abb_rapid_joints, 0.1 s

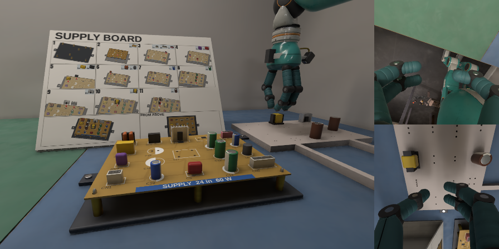R joints 114 77 -86 82 -77 85 29, 582 -339 84, 0 1 -100, -100 -2 0, 22, tips 0 -20 146, 12 19 147, -12 19 147. L joints 85 131 -32 141 -49 88 -30, 272 326 202, 0 1 -100, 28 -96 -1, 43, tips 0 31 130, 12 -29 130, -12 -29 131. Torso joints 377. Base. Head -11 15. Camera 186 -18 148, 95 -19 -26, -19 -98 0
T_ROB_R: MoveAbsJ [114.4,76.8,-85.7,81.9,-77.4,85.1,28.6], vmax, fine, tool0;
T_ROB_R: g_MoveTo 21.7;
T_ROB_R: Set_thumb [0.0,-19.7,145.8];
T_ROB_R: Set_index [11.5,19.3,146.9];
T_ROB_R: Set_middle [-11.5,18.9,146.9];
T_ROB_L: MoveAbsJ [85.2,130.8,-32.0,140.7,-48.6,88.0,-30.2], vmax, fine, tool0;
T_ROB_L: g_MoveTo 43.2;
T_ROB_L: Set_thumb [0.0,31.0,129.8];
T_ROB_L: Set_index [11.5,-29.3,130.5];
T_ROB_L: Set_middle [-11.5,-29.4,130.5];
Set_torso [377.0];
Set_base [0.0,0.0,0.0];
Set_head [-11.2,15.1];

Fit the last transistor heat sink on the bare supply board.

T_ROB_R: MoveAbsJ [112.4,77.3,-85.0,72.5,-77.6,85.6,19.1], vmax, fine, tool0;
T_ROB_R: g_MoveTo 21.3;
T_ROB_R: Set_thumb [0.0,-19.0,145.7];
T_ROB_R: Set_index [11.5,19.0,146.8];
T_ROB_R: Set_middle [-11.5,19.0,146.9];
T_ROB_L: MoveAbsJ [85.2,130.7,-31.9,140.7,-48.6,88.0,-30.1], vmax, fine, tool0;
T_ROB_L: g_MoveTo 43.1;
T_ROB_L: Set_thumb [0.0,30.9,129.8];
T_ROB_L: Set_index [11.5,-28.9,130.4];
T_ROB_L: Set_middle [-11.5,-29.1,130.8];
Set_head [-11.4,15.2];
